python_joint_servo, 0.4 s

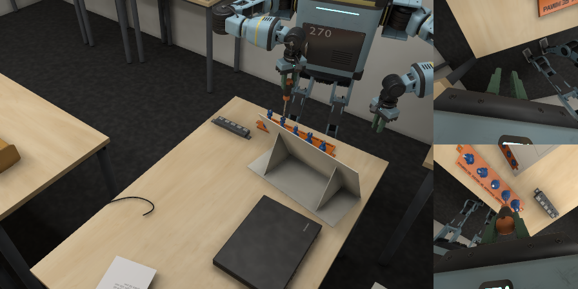R joints 103 35 -90 122 87 -90 -135, 367 -112 1000, 1 1 -100, 68 -74 0, 32. L joints 92 64 -105 128 -112 73 24, 327 277 865, 0 0 -100, -71 -71 1, 21. Torso joints 483. Base. Camera 1688 98 1898, -67 -27 -69, -37 93 0
right.servo_j([1.792, 0.613, -1.565, 2.133, 1.517, -1.563, -2.363])
right.gripper.move(0.032)
left.servo_j([1.599, 1.116, -1.829, 2.240, -1.961, 1.270, 0.412])
left.gripper.move(0.021)
torso.move(0.483)
base.move(0.000, 0.000, 0.000)

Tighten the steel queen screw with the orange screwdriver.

right.servo_j([1.773, 0.611, -1.553, 2.134, 1.500, -1.575, -1.925])
right.gripper.move(0.000)
left.servo_j([1.601, 1.116, -1.828, 2.240, -1.959, 1.271, 0.412])
